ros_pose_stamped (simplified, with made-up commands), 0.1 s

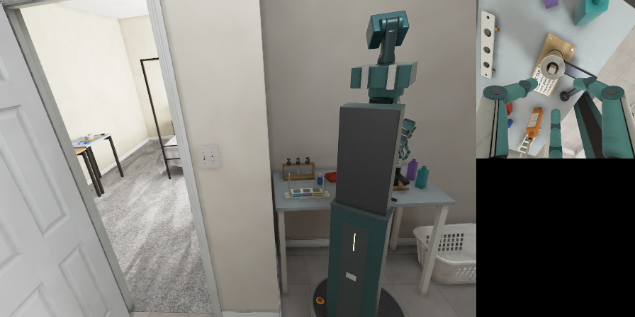R 560 4 230, 2 3 -100, -85 -53 -3, 67, tips 0 -42 152, 36 21 152, -36 21 152. Base. Camera -1124 -257 911, 66 65 -38, 66 -74 -11
pose: {position: {x: 0.5604, y: 0.0039, z: 0.2296}, orientation: {x: -0.875, y: 0.483, z: -0.001, w: 0.016}}
gripper: {position: 0.0671}
thumb: {thumb_x: 0.0000, thumb_y: -0.0421, thumb_z: 0.1521}
index: {index_x: 0.0361, index_y: 0.0208, index_z: 0.1523}
middle: {middle_x: -0.0361, middle_y: 0.0209, middle_z: 0.1520}
base: {forward: 0.0000, left: 0.0000, turn_left: 0.000}

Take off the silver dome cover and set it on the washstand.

pose: {position: {x: 0.5812, y: -0.0009, z: 0.2393}, orientation: {x: -0.838, y: 0.545, z: 0.000, w: 0.005}}
gripper: {position: 0.0677}
thumb: {thumb_x: 0.0000, thumb_y: -0.0422, thumb_z: 0.1521}
index: {index_x: 0.0366, index_y: 0.0211, index_z: 0.1520}
middle: {middle_x: -0.0362, middle_y: 0.0209, middle_z: 0.1518}
base: {forward: -0.0001, left: 0.0000, turn_left: 0.000}
